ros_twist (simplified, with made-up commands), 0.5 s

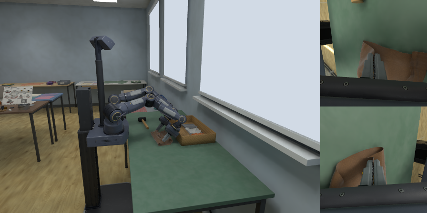R 451 -177 37, -67 0 -74, -74 0 67, 2. L 446 72 36, -67 0 -74, 74 0 -67, 2. Base. Camera 144 -1588 688, 19 95 -25, 98 -19 0

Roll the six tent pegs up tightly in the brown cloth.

right_twist: {linear: {x: 0.000, y: -0.001, z: -0.002}, angular: {x: 0.00, y: -0.15, z: -0.01}}
right_gripper: {position: 0.000}
left_twist: {linear: {x: -0.002, y: 0.001, z: -0.001}, angular: {x: 0.00, y: -0.13, z: 0.01}}
left_gripper: {position: 0.000}
cmd_vel: {linear: {x: 0.000, y: 0.000}, angular: {z: 0.000}}
